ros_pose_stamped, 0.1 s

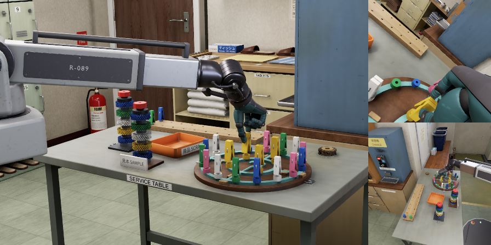R 699 -193 84, 1 1 -100, 95 30 1, 0, tips 16 37 121, 16 63 122, 7 32 72, -8 29 65, -17 31 57. Base. Camera -477 -1365 542, 61 75 -24, 77 -63 -3
pose: {position: {x: 0.6991, y: -0.1930, z: 0.0839}, orientation: {x: 0.593, y: 0.805, z: 0.005, w: 0.002}}
gripper: {position: 0.0000}
thumb: {thumb_x: 0.0164, thumb_y: 0.0368, thumb_z: 0.1208}
index: {index_x: 0.0156, index_y: 0.0632, index_z: 0.1223}
middle: {middle_x: 0.0069, middle_y: 0.0323, middle_z: 0.0718}
ring: {ring_x: -0.0080, ring_y: 0.0290, ring_z: 0.0649}
little: {little_x: -0.0169, little_y: 0.0312, little_z: 0.0573}
base: {forward: 0.0000, left: 0.0000, turn_left: 0.000}

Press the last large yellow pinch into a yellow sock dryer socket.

pose: {position: {x: 0.6984, y: -0.1928, z: 0.0701}, orientation: {x: 0.592, y: 0.806, z: 0.003, w: 0.001}}
thumb: {thumb_x: 0.0214, thumb_y: 0.0738, thumb_z: 0.0978}
index: {index_x: 0.0236, index_y: 0.0229, index_z: 0.1033}
middle: {middle_x: 0.0069, middle_y: 0.0322, middle_z: 0.0707}
ring: {ring_x: -0.0077, ring_y: 0.0286, ring_z: 0.0633}
little: {little_x: -0.0163, little_y: 0.0304, little_z: 0.0581}
